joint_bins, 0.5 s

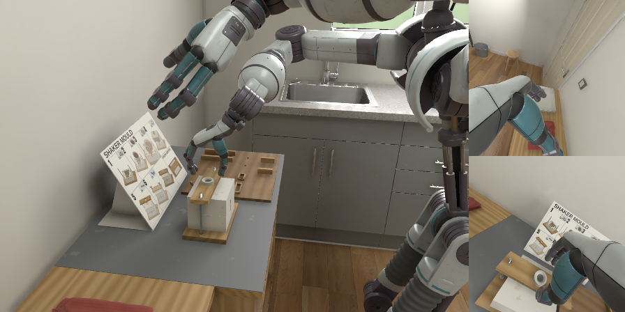R joints 101 32 -105 113 -137 73 -88, 664 7 196, 1 1 -100, 100 2 1, 68, tips 21 13 153, 30 102 155, 6 102 155. L joints 14 119 13 124 -106 80 -12, 600 499 607, 78 -4 -62, 19 -94 30, 119, tips 21 14 152, 30 -130 154, 6 -130 154. Torso joints 541. Base. Camera 345 1180 787, 18 -90 -41, -98 -20 1

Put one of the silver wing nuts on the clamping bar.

130 128 130 129 131 130 127 228 128 115 128 128 141 128 128 142 127 129 128 128 128 128 128 128 255 128 128 128 128 128 128 128 128 128 128 128 128 128
